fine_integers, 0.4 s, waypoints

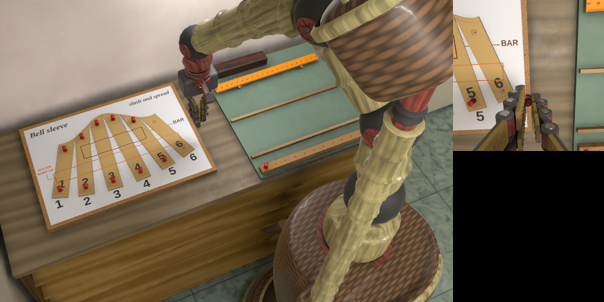R 545 62 119, 0 -1 -100, -29 -96 1, 8. Base. Camera -182 636 1291, 42 -39 -82, -66 -75 3
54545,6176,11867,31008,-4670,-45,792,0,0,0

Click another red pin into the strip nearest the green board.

66182,11834,8808,31076,-4676,72,9,13,7,2
